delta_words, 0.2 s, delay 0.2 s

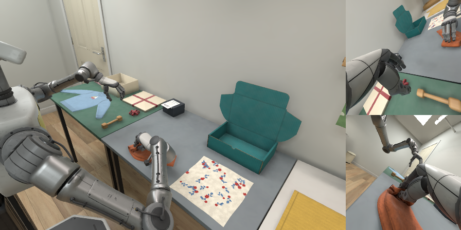R -187 692 841, -46 74 49, -50 -67 54, 0, tips 17 39 135, 26 54 136, 5 56 138, -11 52 131. L -353 551 1127, 18 98 0, -98 18 -1, 56, tips 13 -14 134, 24 -86 135, 7 -87 135, -11 -87 132. Base. Camera 724, 0 51 86, 100 -1 0

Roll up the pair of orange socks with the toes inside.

R left 1 up 2 away 1 tipaway 0t503526489i496488495m501494495r500506501 L right 0 close 1t500500500i500499500m500500500r500499500 B500500500
